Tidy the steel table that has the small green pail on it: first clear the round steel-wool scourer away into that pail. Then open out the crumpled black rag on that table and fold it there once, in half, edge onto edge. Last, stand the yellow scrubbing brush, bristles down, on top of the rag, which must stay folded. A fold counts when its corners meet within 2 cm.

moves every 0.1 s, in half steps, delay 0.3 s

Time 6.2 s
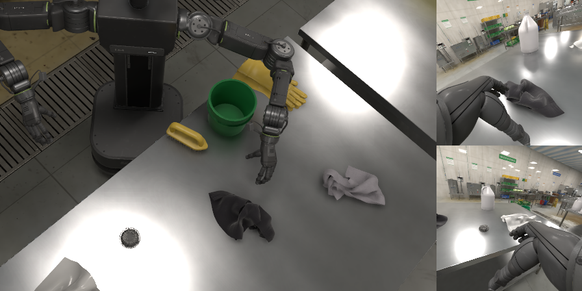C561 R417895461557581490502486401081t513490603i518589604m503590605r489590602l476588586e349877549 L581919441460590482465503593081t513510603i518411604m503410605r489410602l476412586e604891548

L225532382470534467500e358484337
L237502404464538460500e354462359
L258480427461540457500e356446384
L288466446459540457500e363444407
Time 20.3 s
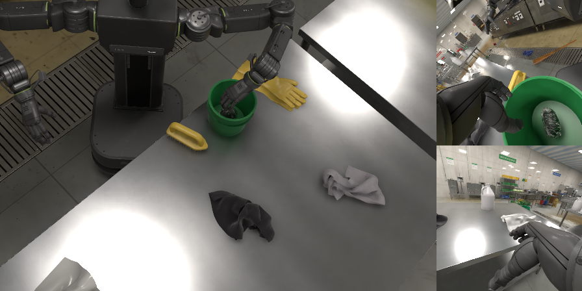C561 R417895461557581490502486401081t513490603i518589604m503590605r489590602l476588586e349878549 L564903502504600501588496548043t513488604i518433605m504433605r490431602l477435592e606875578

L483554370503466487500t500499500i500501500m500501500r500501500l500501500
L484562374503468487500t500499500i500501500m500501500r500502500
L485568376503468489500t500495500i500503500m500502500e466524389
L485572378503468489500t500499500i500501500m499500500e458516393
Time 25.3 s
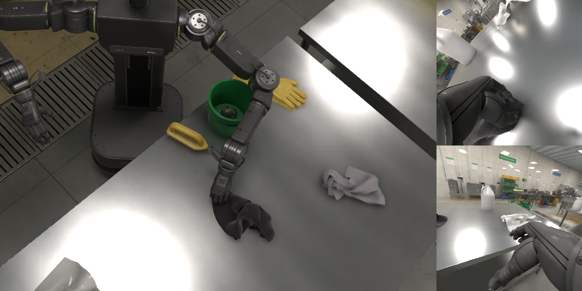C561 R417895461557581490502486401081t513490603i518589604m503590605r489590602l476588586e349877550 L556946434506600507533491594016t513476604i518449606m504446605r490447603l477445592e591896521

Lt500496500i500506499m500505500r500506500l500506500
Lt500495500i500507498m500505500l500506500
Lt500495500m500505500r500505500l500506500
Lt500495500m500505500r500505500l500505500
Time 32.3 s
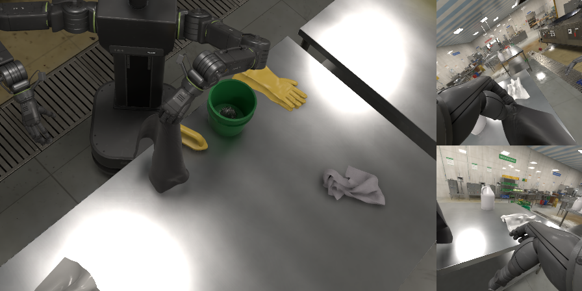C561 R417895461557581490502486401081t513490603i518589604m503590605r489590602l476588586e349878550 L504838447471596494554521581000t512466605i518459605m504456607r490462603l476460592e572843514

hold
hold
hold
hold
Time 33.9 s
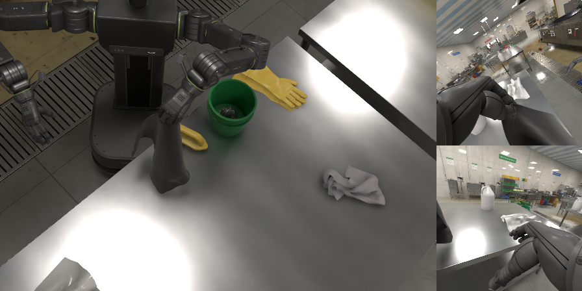C561 R417895461557581490502486401081t513490603i518589604m503590605r489590602l476588586e349878550 L504838447471596494554521581000t512466605i518459605m504456607r490462603l476460592e572843514

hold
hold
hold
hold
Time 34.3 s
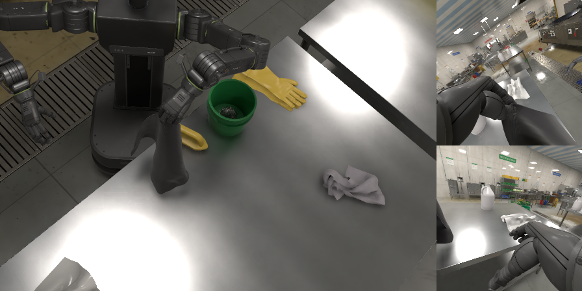C561 R417895461557581490502486401081t513490603i518589604m503590605r489590602l476588586e349878550 L504838447471596494554521581000t512466605i518459605m504456607r490462603l476460592e572843514

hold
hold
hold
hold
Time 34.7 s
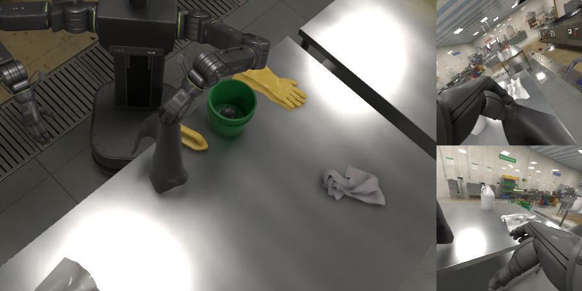C561 R417895461557581490502486401081t513490603i518589604m503590605r489590602l476588586e349878550 L504838447471596494554521581000t512466605i518459605m504456607r490462603l476460592e572843514

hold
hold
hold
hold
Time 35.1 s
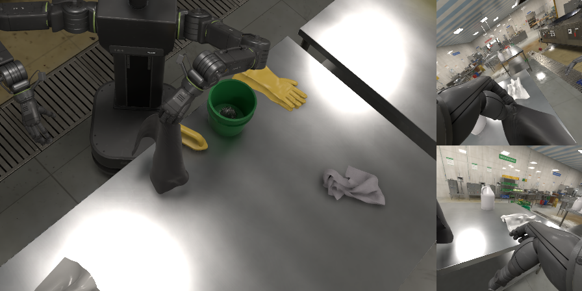C561 R417895461557581490502486401081t513490603i518589604m503590605r489590602l476588586e349878550 L504838447471596494554521581000t512466605i518459605m504456607r490462603l476460592e572843514

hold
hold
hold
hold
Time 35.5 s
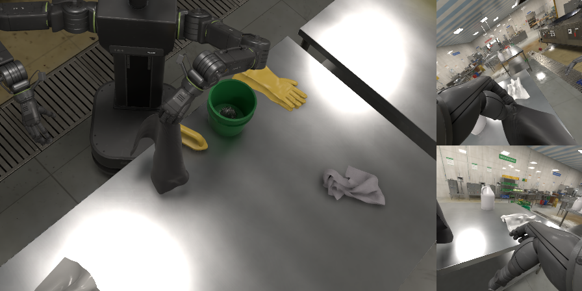C561 R417895461557581490502486401081t513490603i518589604m503590605r489590602l476588586e349878550 L504838447471596494554521581000t512466605i518459605m504456607r490462603l476460592e572843514

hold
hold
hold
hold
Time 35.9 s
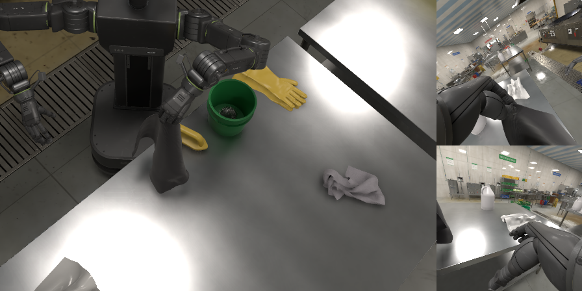C561 R417895461557581490502486401081t513490603i518589604m503590605r489590602l476588586e349878550 L504838447471596494554521581000t512466605i518459605m504456607r490462603l476460592e572843514

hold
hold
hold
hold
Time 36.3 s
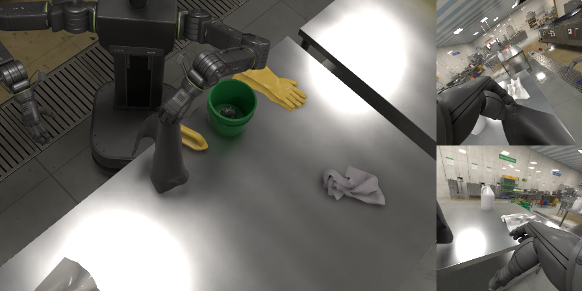C561 R417895461557581490502486401081t513490603i518589604m503590605r489590602l476588586e349878550 L504838447471596494554521581000t512466605i518459605m504456607r490462603l476460592e572843514

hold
R515502500503494495500t500501501i500499501m500498500r500498500l500499501 L501500504500506500500
R531504498506488490500t500507501i500493501m500493500r500493500l500495503 L498500507500512500500
R555510495510480485500t500511501i500488501m500488500r500488500l500491504 L494500508500522500500
R574514490513474480500t500514501i500490500m500488500r500488500l501491504 L492500510500530500500e491504488
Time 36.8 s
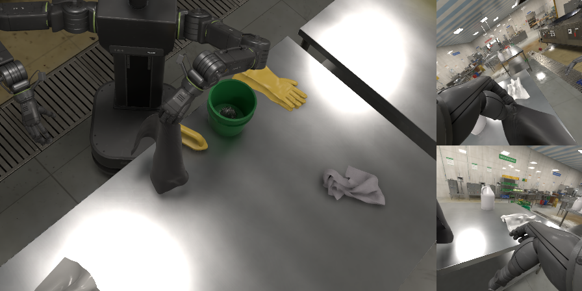C561 R417895461557581490502486401081t513490603i518589604m503590605r489590602l476588586e349878550 L504838447471596494554521581000t512466605i518459605m504456607r490462603l476460592e572843514

R588518488516468475500t500513500m500488500r500488500l501492503 L491498511500538500500e487500489
R596520488517464472500t500512500i500493499m500488500r500488500l500491502 L489498513501540502500e482500486
R601520489517462472500t500511500i500489500m500488500r500489500l500491501 L487498514501542502500e477498485
R603520489517462472500t500505500i500489500m500495500r500495500 L487498514498538501500e477498485
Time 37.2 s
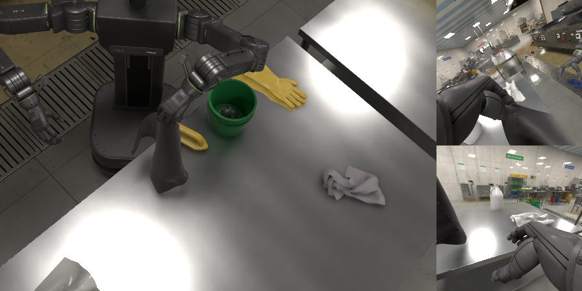C561 R425897460565576502512492401062t513502605i518576606m503577605r490577602l477579590e350877544 L503838448471596498564521574000t511466605i518459605m504455607r490462603l476460592e571844512

R604520486517462472500t500504500i500495500m500496500r500496500l500495500 L489498511498532501500e480496487
R604522486519464470500 L492498510500524500500
R605522488519464470500t501512498i500495499m500495499
R605522488519464470500t500501500i500498500m500499500 L499500504500508500500
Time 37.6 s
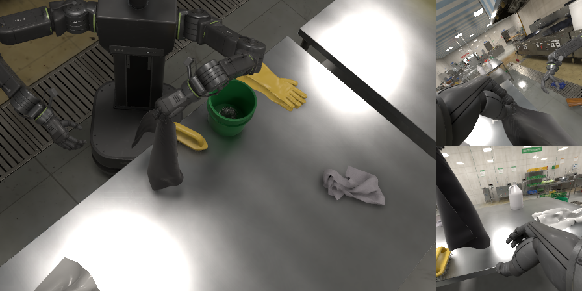C561 R442900458573564524532498405040t513513605i518565606m503566605r490566602l477569592e355877531 L501838450471596504579521558000t511465604i518459605m504454607r490462603l476460592e568843510

R603520489517464472500
R597520490515466473500i500502500e585574423
R581516493513472478500i500501500e579572439 L501498504
R561514496510478483500e567566457
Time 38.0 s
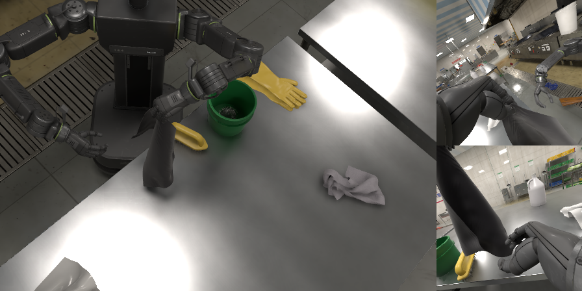C561 R459903456575549546552501414031t513519604i518562605m503562605r490564602l477566592e365883515 L500838450472596507584521551000t510465604i518459605m504454607r489461603l476460592e567843509

R537508500508488490500
hold
R507500502501498498500
hold
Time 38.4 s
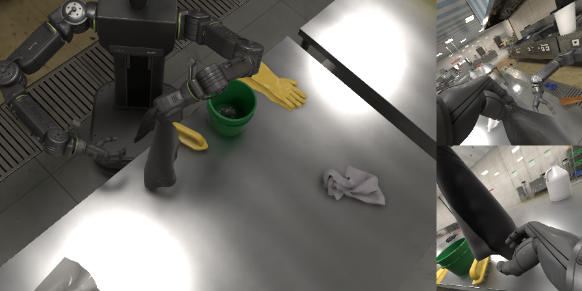C561 R471905455571536560565500424036t513516605i518564605m503563605r490564602l477566592e377894505 L500838450472596507584521550000t510465604i518459605m504454607r489461603l476460592e566843509

hold
hold
hold
hold
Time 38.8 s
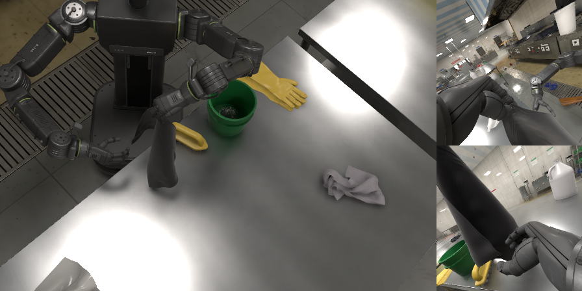C561 R473906455571534562566500425036t513515605i518564605m503563605r490564602l477566592e380897503 L500838451472596507584521550000t510465604i518459605m504454607r489461603l476460592e567843509

R499496504 L499500502
hold
hold
hold
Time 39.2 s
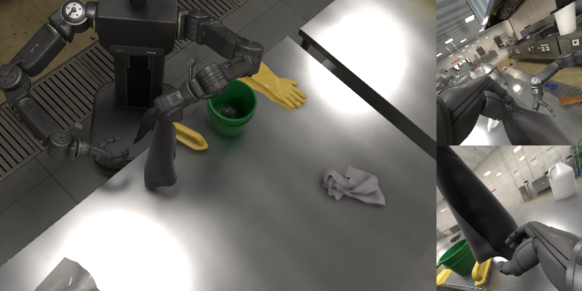C561 R473906455571534562566500425036t513515605i518564605m503563605r490564602l477566592e380897503 L500838451472596507584521550000t510465604i518459605m504454607r489461603l476460592e567843509

hold
hold
hold
hold
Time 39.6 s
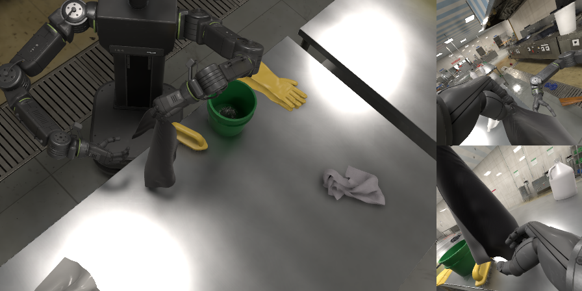C561 R473905455571534562566500425036t513515605i518564605m503563605r490564602l477566592e380897503 L500838450472596507584521550000t510465604i518459605m504454607r489461603l476460592e566843509

hold
hold
hold
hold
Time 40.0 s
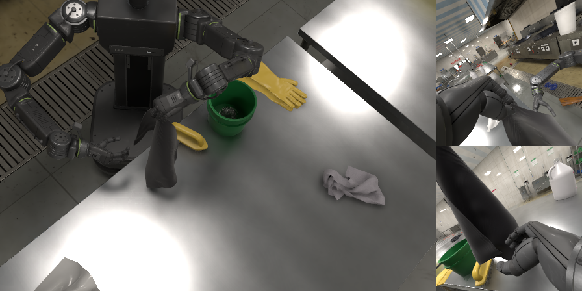C561 R473905455571534562566500425036t513515605i518564605m503563605r490564602l477566592e380897503 L500838450472596507584521550000t510465604i518459605m504454607r489461603l476460592e566843509

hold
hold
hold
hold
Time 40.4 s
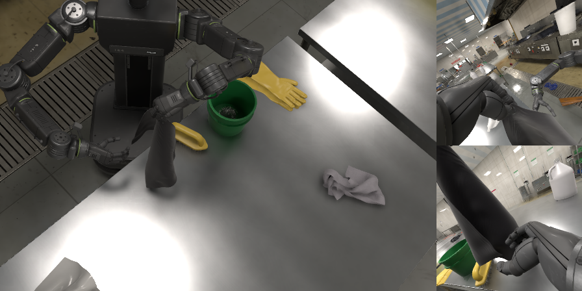C561 R473905455571534562566500425036t513515605i518564605m503563605r490564602l477566592e380897503 L500838450472596507584521550000t510465604i518459605m504454607r489461603l476460592e566843509

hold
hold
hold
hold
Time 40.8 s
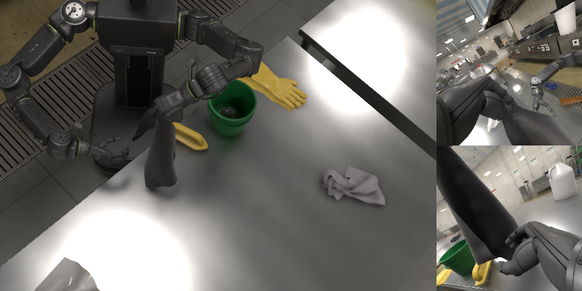C561 R473905455571534562566500425036t513515605i518564605m503563605r490564602l477566592e380897503 L500838450472596507584521550000t510465604i518459605m504454607r489461603l476460592e566843509

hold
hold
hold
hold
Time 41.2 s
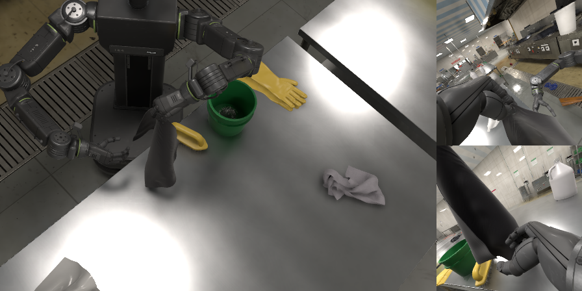C561 R473905455571534562566500425036t513515605i518564605m503563605r490564602l477566592e380897503 L500838450472596507584521550000t510465604i518459605m504454607r489461603l476460592e566843509

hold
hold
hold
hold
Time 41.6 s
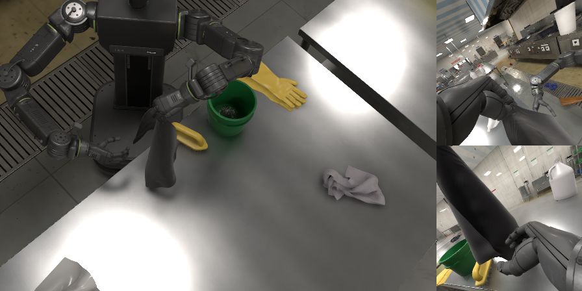C561 R473905455571534562566500425036t513515605i518564605m503563605r490564602l477566592e380897503 L500838450472596507584521550000t510465604i518459605m504454607r489461603l476460592e566843509

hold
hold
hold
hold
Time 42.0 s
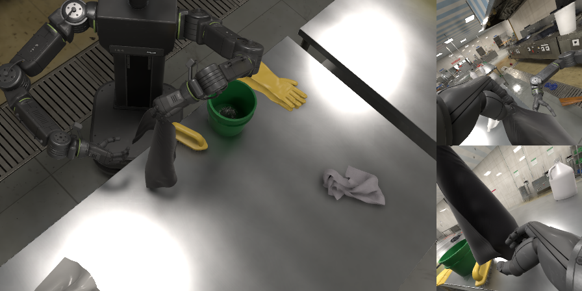C561 R473905455571534562566500425036t513515605i518564605m503563605r490564602l477566592e380897503 L500838450472596507584521550000t510465604i518459605m504454607r489461603l476460592e566843509

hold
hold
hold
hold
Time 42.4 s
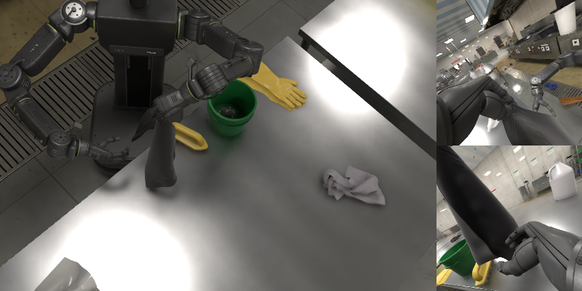C561 R473905455571534562566500425036t513515605i518564605m503563605r490564602l477566592e380897503 L500838450472596507584521550000t510465604i518459605m504454607r489461603l476460592e566843509

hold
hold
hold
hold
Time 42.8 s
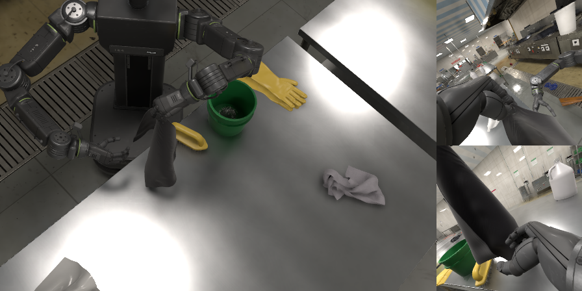C561 R473905455571534562566500425036t513515605i518564605m503563605r490564602l477566592e380897503 L500838450472596507584521550000t510465604i518459605m504454607r489461603l476460592e566843509

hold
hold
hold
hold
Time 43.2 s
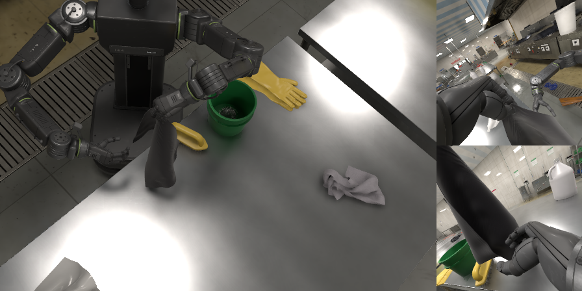C561 R473905455571534562566500425036t513515605i518564605m503563605r490564602l477566592e380897503 L500838450472596507584521550000t510465604i518459605m504454607r489461603l476460592e566843509

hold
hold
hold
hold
R510500508500496500500
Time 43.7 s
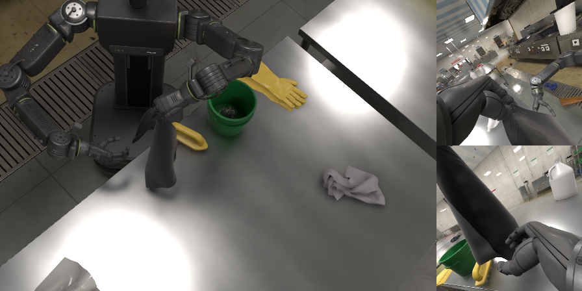C561 R473905455571534562566500425036t513515605i518564605m503563605r490564602l477566592e380897503 L500838450472596507584521550000t510465604i518459605m504454607r489461603l476460592e566843509

R523502515500492500500
R535502524500488500500
R543502530501486502500
R545502535
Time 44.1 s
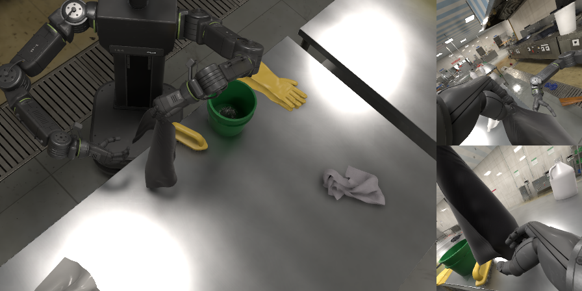C561 R473905455570534563567500426036t513515605i518564605m503563605r490564602l477566592e380897503 L500838450472596507584521550000t510465604i518459605m504454607r489461603l476460592e566843509

R541500537
R535500536 L499498504
R527498532
hold
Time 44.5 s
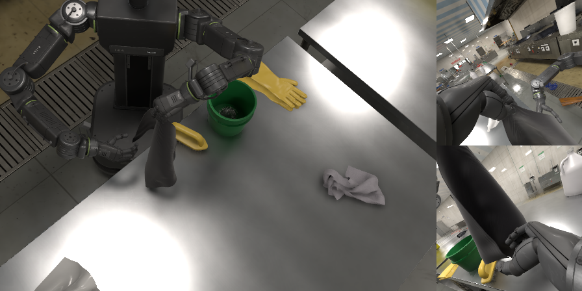C561 R480906460566534567571500430036t513515605i518564605m503563605r490564602l477566592e383897501 L500838450472596507584521550000t510465604i518459605m504454607r489461603l476460592e566843509

R508498512
hold
hold
hold
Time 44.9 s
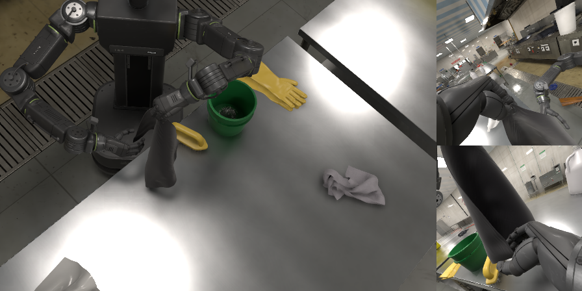C561 R484906464565534567572501430036t513515605i518564605m503563605r490564602l477566592e384898501 L500838451472596507584521550000t510465604i518459605m504454607r489461603l476460592e566843509

Rt500504500i500497500m500497500r500496500l500497500
Rt500505500i500495500m500495500r500495500l500495500
Rt500505500i500495500m500495500r500495500l500495500
Rt500505500i500495500m500495500r500495500l500495500
Rt500504500i500495500m500495500r500495500l500495500
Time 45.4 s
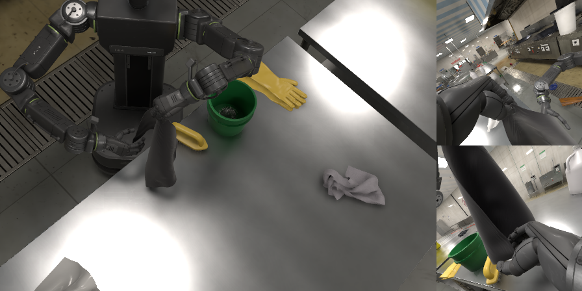C561 R484906464565534567572500430035t513516605i518563605m503563605r490563602l477566592e383898501 L500838451472596507584521550000t510465604i518459605m504454607r489461603l476460592e566843509

Rt500504500i500495500m500495500r500495500l500495500
Rt500504500i500495500m500495500r500495500l500495500
Rt500504500i500495500m500495500r500495500l500495500
Rt500505500i500495500m500495500r500495500l500495500
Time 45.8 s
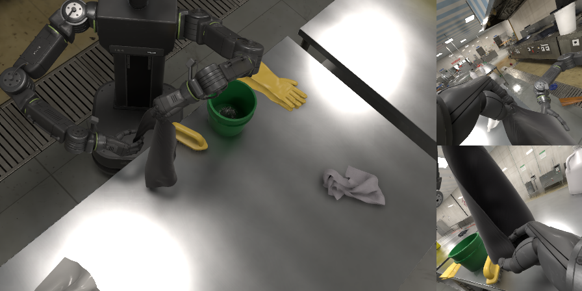C561 R484906464565534567572500430022t513522605i518557605m503556605r490557602l477559592e383898501 L500838451472596507584521550000t510465604i518459605m504454607r489461603l476460592e566843509

Rt500505500i500495500m500495500r500494500l500495500
Rt500505500i500494500m500495500r500494500l500495500
Rt500505500i500494500m500495500r500494500l500495500
Rt500505500i500494500m500494500r500495500l500495500
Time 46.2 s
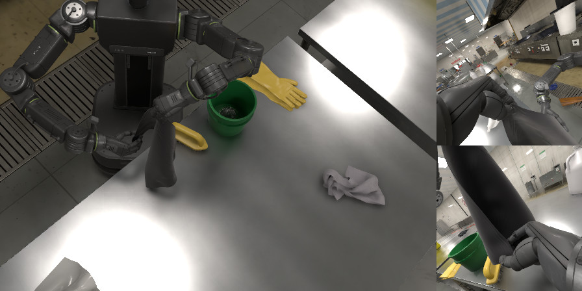C561 R484906464565534567572500430010t513528605i518550605m503549605r490550602l476552592e383898501 L500838451472596507584521550000t510465604i518459605m504454607r489461603l476460592e566843509

Rt500505500i500494499m500494500r500494500l501494500
Rt500506499i500494498m500494499r500495500l501494500
Rt500508499i500494498m500495499l501495500
Rt500513496i499493497m500496498
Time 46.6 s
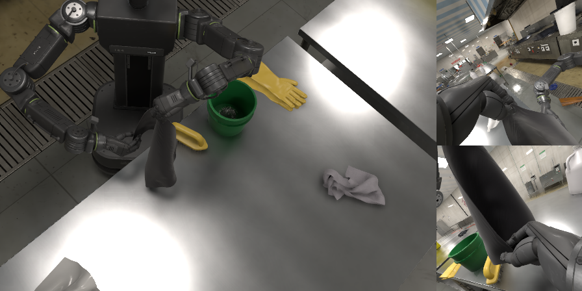C561 R484906464565534567572500430000t513532605i518545606m503544606r489543603l476547592e383898501 L500838451472596507584521550000t510465604i518459605m504454607r489461603l476460592e566843509

Rt503528487i498485493m501492495
Rt505540475i497477488m502488492
Rt506542473i497475487m502487492
hold
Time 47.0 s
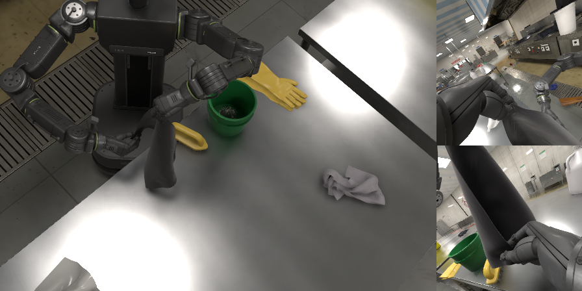C561 R484906464565534567572500430000t513532606i518544606m503541607r489539603l477540592e383898501 L500838451472596507584521550000t510465604i518459605m504454607r489461603l476460592e566843509

hold
hold
hold
hold
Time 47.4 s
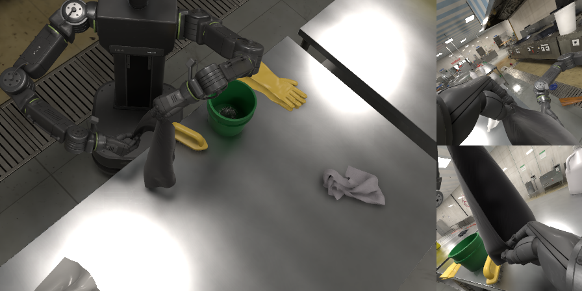C561 R484906464565534567572500430000t513535605i518544606m503541606r489539603l477540592e383898501 L500838451472596507584521550000t510465604i518459605m504454607r489461603l476460592e566843509

R501492502495502504500 L513498503501496502500
R501482504490506509500 L530500504501492502500
R500466508484512517500 L555500504501486504500
R501454510479518522500e472422505 L576500506500482506500
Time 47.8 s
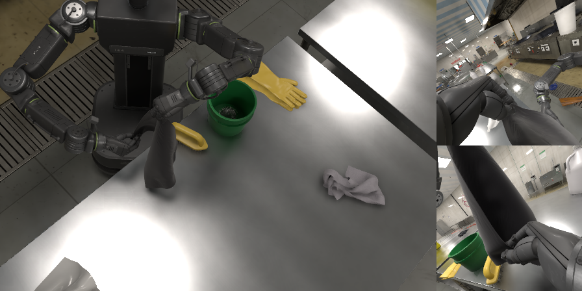C561 R484906464565534567572500430000t513535605i518544606m503541606r489539603l477540592e383898501 L500838451472596507584521550000t510465604i518459605m504454607r489461603l476460592e566843509

R501444512474524526500 L589500507500478506500
R501438512472526528500 L597502507500476506500
R504436514471526529500 L597506507502476506500e555520543
R506434513471526531500 L598510509502476508500e556522545
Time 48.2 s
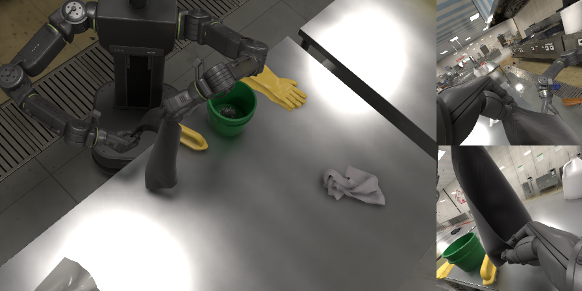C561 R484902465566544561568501426000t513535605i518544606m503541606r489539603l477540592e381891501 L506839450469595505580522556000t510465604i518459605m504454607r489461603l476460592e572845512

R508434512471526531500 L594514510502476508500e554526545
R510434514471526531500 L592516512500474508500e552528546
R512436515469526531500 L591520513500474506500e550530547
R517436516469526531500 L589524515502474506500e547530549
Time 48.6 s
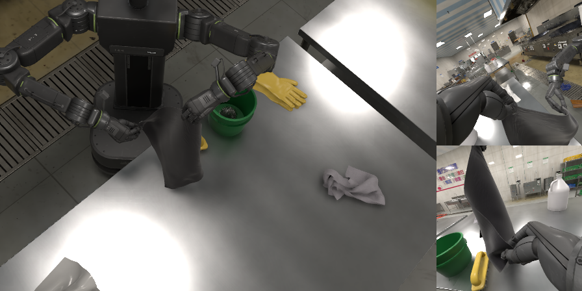C561 R485893466565563543557498418000t513535605i518544606m503541606r489539603l477540592e378873503 L522839451465594501571525566000t511465604i518459605m504454607r489461603l476460592e582848518

R519438518469526531500 L586530518502476506500
R521440517471526531500 L582536521502476506500
R526444520471528531500 L579544524502476506500
R528446519471528531500 L578548527502474508500
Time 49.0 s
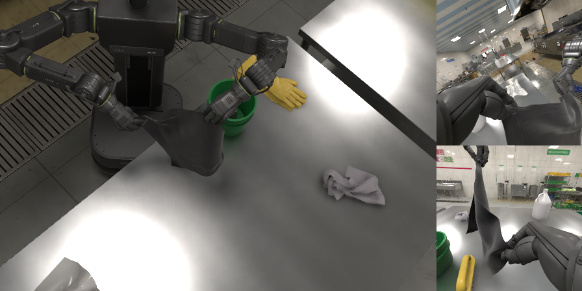C561 R487883467557579522545493411000t513535605i518544606m503541606r489539603l477540592e381854506 L537843452461592496559528575000t511465604i518459605m504454607r489461603l476460592e590853526

R531450523469526531500 L574554530502474508500
R533452522469526531500i496474486 L572558530500476508500
R535456524471526529500 L569562531500476506500
R535460522472524526500 L563560533502478506500
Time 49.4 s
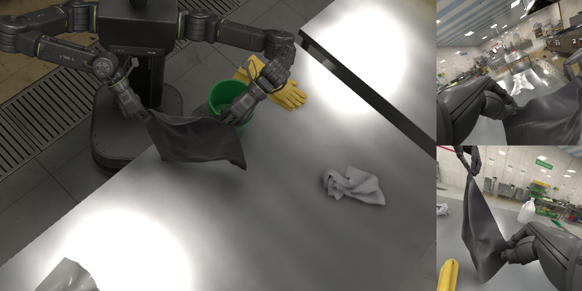C561 R490875469543590501533485407000t513535605i518544606m503541606r489539603l477540592e390839509 L551849455459591492547529583000t511465604i518459605m504454607r489461603l476460592e598860536

R529468521477520523500e579444530 L551552528501480504500
R521476517482516517500e563458526 L537538523501486504500
R511486511489510511500e540474518 L520522513
L508510508500496500500
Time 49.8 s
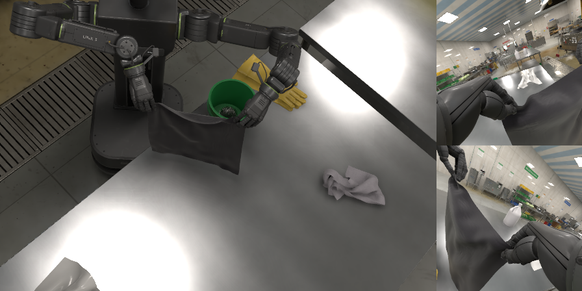C561 R497867472524595479522473406000t513535605i519544606m503541606r489539603l477540592e406824515 L564861460456589486533531589000t511465604i518459605m504455607r489461603l476460592e605870549

hold
hold
hold
hold
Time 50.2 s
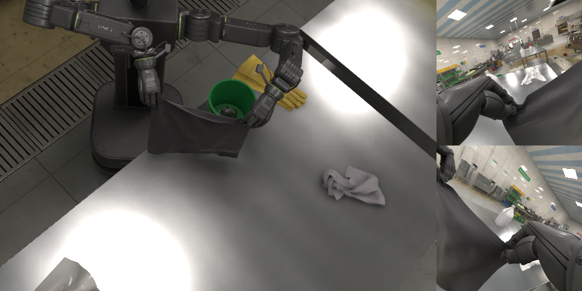C561 R499865473517594472519469407000t514535605i519544606m503540606r489539603l477540592e411821517 L568865462455588483528531591000t512465604i518459605m504455607r490462603l476460592e605872553

hold
hold
R496498501 L494498502
hold
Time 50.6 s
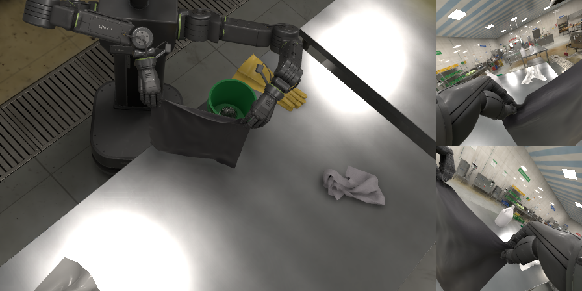C561 R499865473517594472519469407000t514535605i519544606m503540606r489539603l477540592e412821517 L568865462456588483528531591000t512465604i518459605m504455607r490462603l476460592e606872553

hold
hold
hold
hold
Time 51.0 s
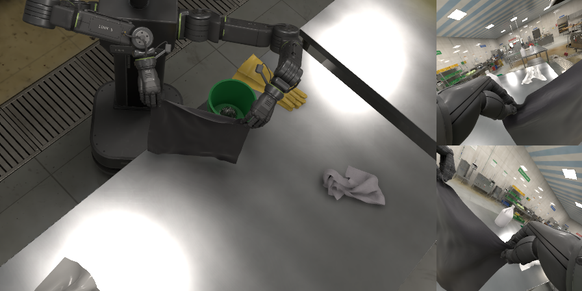C561 R499865473517594472519469407000t514535605i519544606m503540606r489539603l477540592e411821517 L568865462456588483528531591000t512465604i518459605m504455607r490462603l476460592e606872553

hold
hold
hold
hold
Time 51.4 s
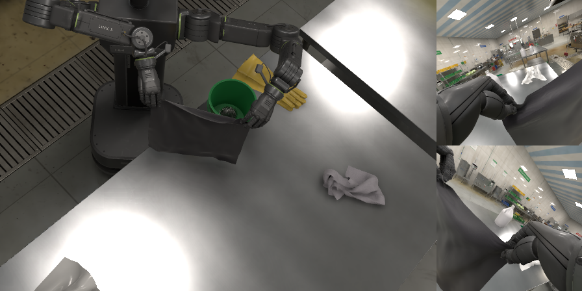C561 R499865473517594472519469407000t514535605i519544606m503540606r489539603l477540592e411821517 L567865462456588483528531591000t512465604i518459605m504455607r490462603l476460592e606872553

hold
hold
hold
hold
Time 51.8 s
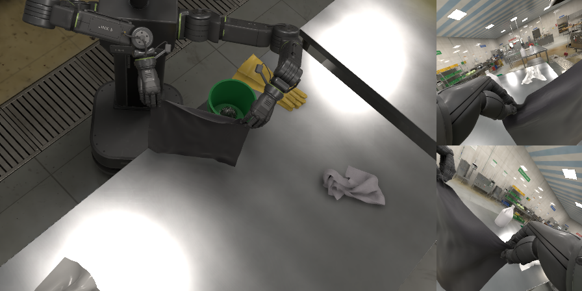C561 R499865473517594472519469407000t514535605i519544606m503540606r489539603l477540592e411821517 L567865462456588483528531591000t512465604i518459605m504455607r490462603l476460592e605872553

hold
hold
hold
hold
